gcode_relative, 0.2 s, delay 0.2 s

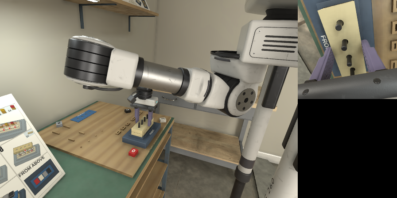R 550 -133 78, 0 0 -100, 100 2 0, 49. Base. Camera 275 495 450, 35 -87 -36, -92 -39 5

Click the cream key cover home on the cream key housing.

G91 G1 X-0.1 Y-0.1 Z-8.8 A0.0 B0.0 C0.0 S39.0
